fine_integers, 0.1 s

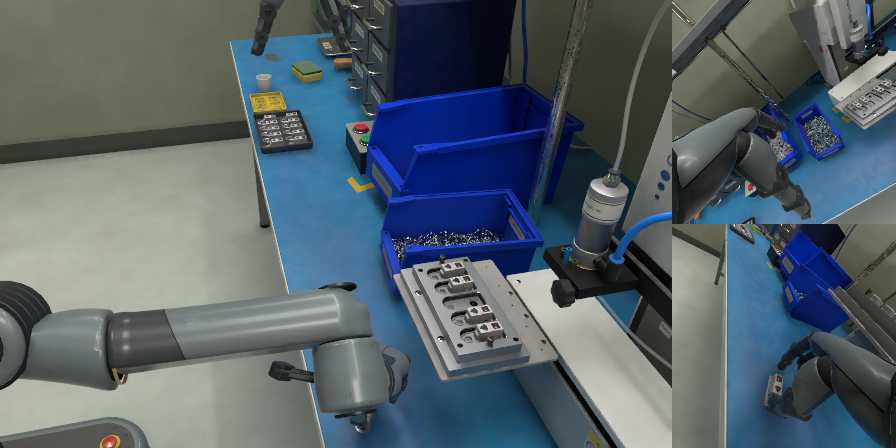R 654 -313 25, 2 5 -100, 62 78 5, 25, tips 17 18 123, 26 74 125, 6 44 75, -13 40 67. L 628 -6 423, 0 0 -100, -100 0 0, 96, tips 17 13 122, 29 -106 123, 6 -107 125, -18 -107 121. Camera 502 -787 692, 18 79 -59, 98 -22 0
65411,-31326,2467,10287,29669,812,2505,1705,1756,12347,2603,7442,12485,560,4380,7479,-1309,4013,6682,62772,-592,42276,22219,-22200,3,9600,1683,1261,12197,2906,-10596,12350,560,-10688,12460,-1799,-10703,12099

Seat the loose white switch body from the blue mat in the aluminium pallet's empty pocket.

65453,-31314,2134,10295,29657,805,2723,1709,1707,12321,2612,7635,12488,560,4387,7554,-1310,4019,6760,62767,-609,42277,22224,-22198,6,9600,1684,1261,12197,2906,-10596,12350,560,-10688,12460,-1799,-10703,12099
